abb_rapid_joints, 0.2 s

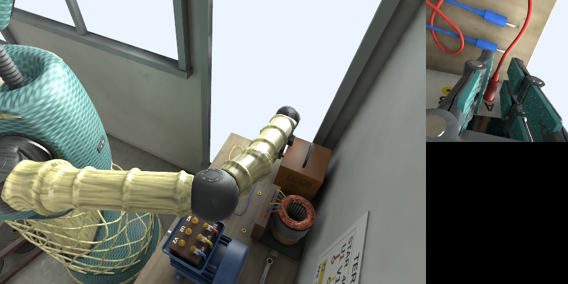R joints 98 10 68 74 104 65 -94, 858 138 842, 6 12 -99, 43 89 14, 21. Torso joints 592. Camera 582 -552 1709, 0 64 -76, 100 3 2
MoveAbsJ [98.2,9.6,68.5,73.7,104.4,65.5,-93.9], vmax, fine, tool0;
g_MoveTo 20.5;
Set_torso [592.3];

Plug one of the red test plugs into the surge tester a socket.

MoveAbsJ [99.0,10.1,68.7,74.7,104.7,65.8,-93.3], vmax, fine, tool0;
g_MoveTo 24.4;
